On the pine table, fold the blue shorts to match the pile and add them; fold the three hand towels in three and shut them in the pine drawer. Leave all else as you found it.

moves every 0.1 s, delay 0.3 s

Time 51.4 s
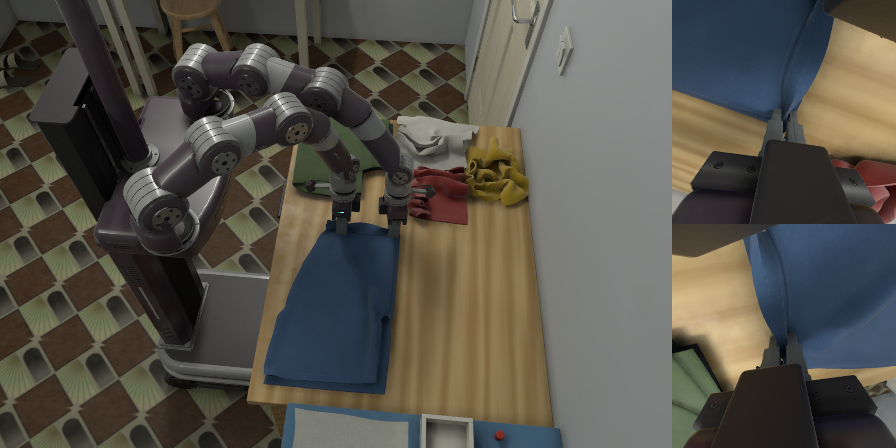C555 R499832475499599485490485402011e468716466 L533831471499599484499516599008e488725496

hold
R498502499 L499503501
hold
L498502501
hold
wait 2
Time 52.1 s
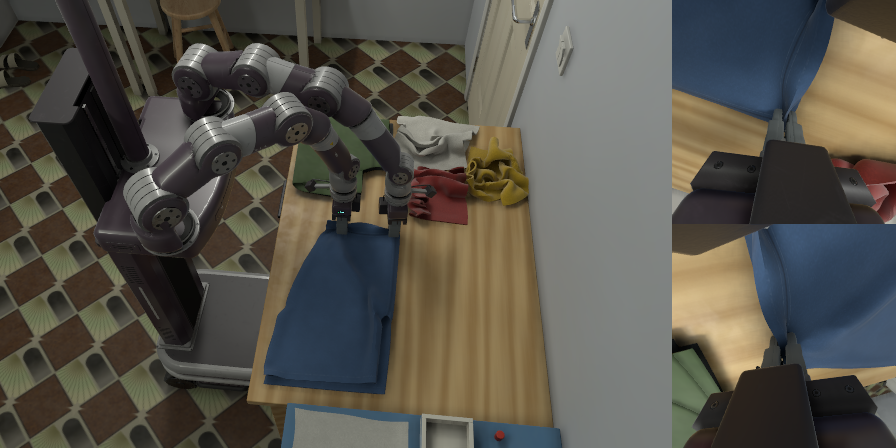C555 R499832475499599484490484402011e468716466 L533831471499599484499515599007e488724495

R498501500 L499501501
R498495500e501495500 L499496501e497500501
R498487499e501487499 L499487501e497492501
R498483499e500484499 L499483501e499487500
R499484500e501486500 L499484500e500487500
R498486500e501488500 L498486500e501489500
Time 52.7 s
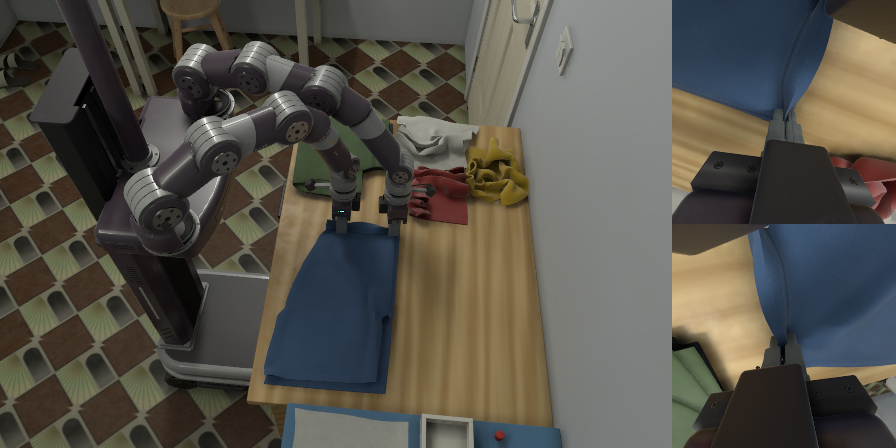C555 R498829475499599484491484402010e468713466 L533828472499599485499515599006e487722496

R499485500e501487500 L500484500e501487500
R499483500e500486500 L500483500e501486500
R499486500e501488500 L499486500e501489500
R499486500e501488500 L499486499e500489500
R499486500e501488500 L499486499e501489500
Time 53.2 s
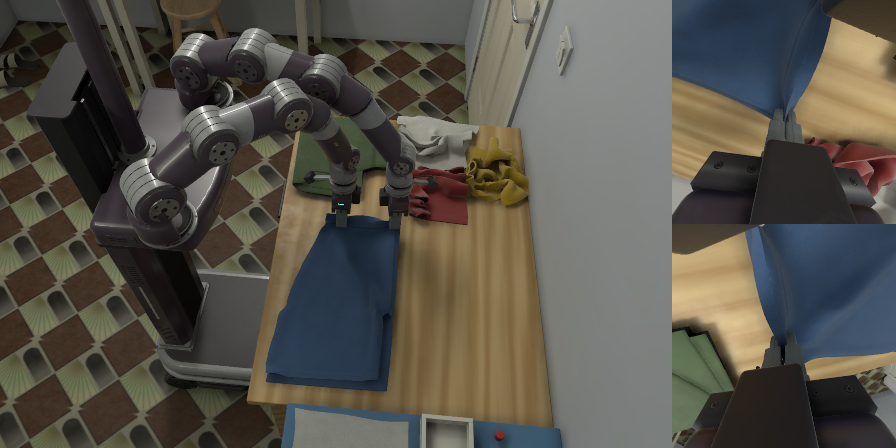C555 R498821475499599484491484402010e468705466 L533820472499599485499515599006e487714496

R499484500e500486499 L499484500e501487500
R498486500e501488499 L499486500e501488500
R499486500e501488500 L499486500e501489500
R499486500e501488500 L499486500e501489500
R499486499e501488499 L499485500e500488500
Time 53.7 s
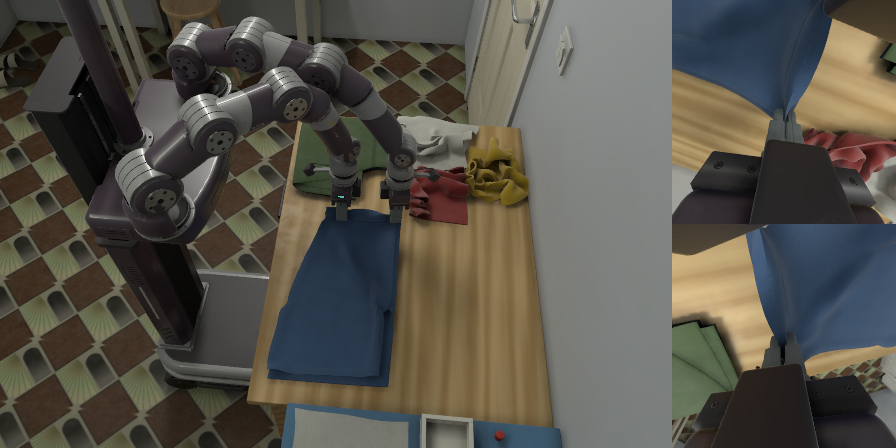C555 R498814475499599484491484402010e468697466 L533813472499599485499515599006e487707496

R499487499e501489499 L499487500e500490500
R499490500e501492500 L499490500e501493500
Re502496500 Le501498500
hold
hold
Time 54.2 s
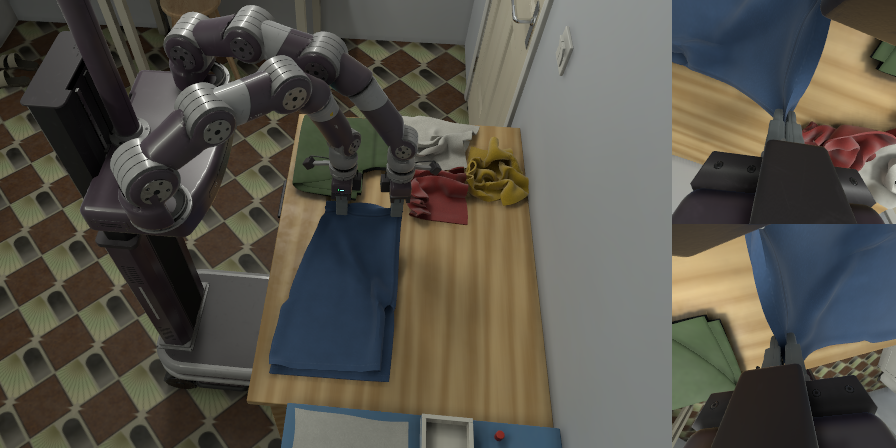C555 R499808475499599484491484402010e468691466 L533807472499599485499515599006e487701496

hold
L499498499
R498496498 L499496499500499500500
R498491496500498500500 L499492498500497500500
R497484492500495501500 L498485498500495500500
R497477488500492501500 L497478497500493500500
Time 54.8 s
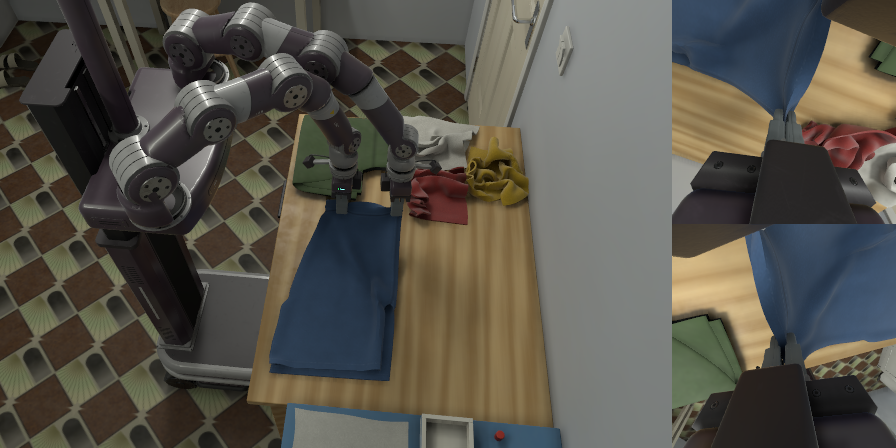C555 R499808475499599484491484402010e468691466 L533807472499599485499515599006e487700496

R496472485500491500500 L497473496499491500500
R496471484500490500500 L497472496499490500500
R496472484499490500500 L496473497500489500500
R497473484499489501500 L496473497500489500500
R498473484499489500500 L496473498499488500500
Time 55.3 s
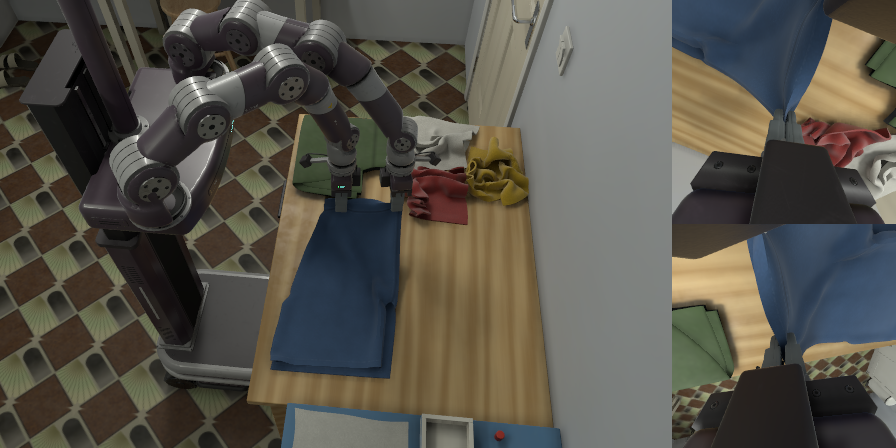C555 R498797469501599485502485401010e466678461 L532797470501599484487516598006e485690495

R498473484498488500500 L495473498498488500500
R498474484498488500500 L494474498498487500500
R498475484498488500500 L494474499499487500500
R498475484498488500500 L494474499499488500500
R499475484498487499500 L494474499499488499500
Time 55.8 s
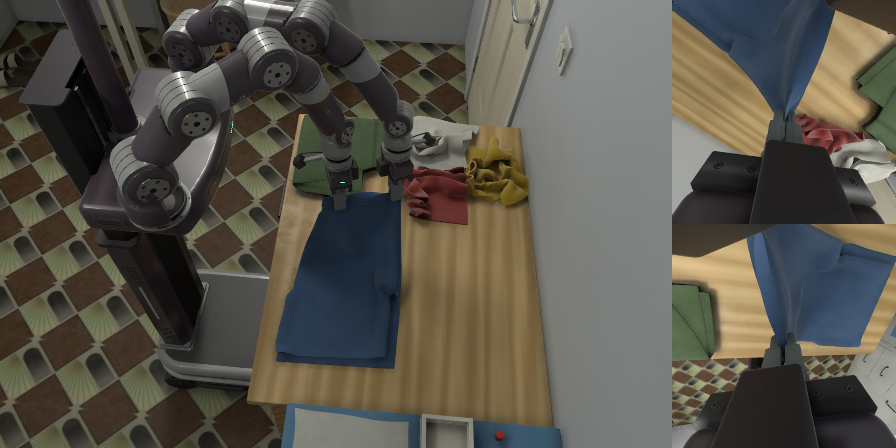C555 R497783461504599484523483404010e462665455 L530784469504598483467518593006e480678496

R499475486498488499500 L493475500499487499500
R499476488497488499500 L493475500498487500500
R499477489497488499500 L493475501498488499500
R499477490497488498500 L493476502497488498500
R500477490497488498500 L493477502497488497500
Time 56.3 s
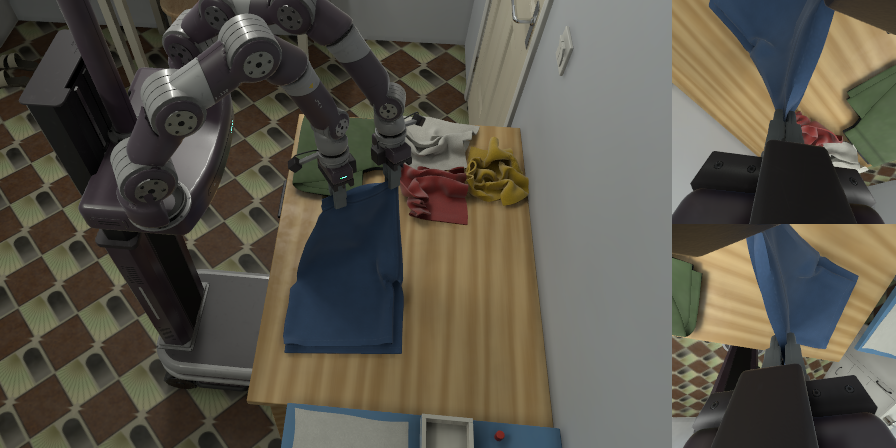C555 R496771453509598483544480412010e456655448 L527771469510598482447520582006e474666497

R501477491496488497500 L492477502497488497500
R501478491496489497500 L492477503497488497500
R501478492496489497500 L492477503497488498500
R502478492497488497500 L492477504497488497500
R502477493497488497500 L492477504497488497500
